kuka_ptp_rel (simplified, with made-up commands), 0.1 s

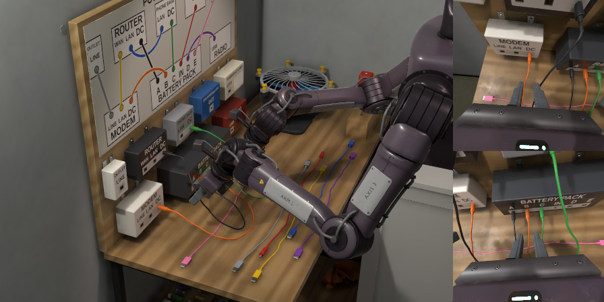R joints 39 16 -52 84 -41 -69 92, 602 -22 119, 57 0 -82, 0 -100 0, 21. L joints 18 18 -23 93 -21 -68 47, 619 156 120, 59 0 -81, 1 -100 0, 21. Torso joints 810. Base. Camera -55 1396 1085, 37 -78 -50, -91 -42 -1

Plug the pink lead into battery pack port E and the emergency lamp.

R: PTP_REL {A1 -1.83, A2 0.15, A3 1.67, A4 2.59, A5 -1.36, A6 -2.46, A7 1.08}
R: GRIP(27.0)
L: PTP_REL {A1 -2.02, A2 0.93, A3 -0.01, A4 3.46, A5 0.89, A6 -1.83, A7 1.21}
L: GRIP(27.1)
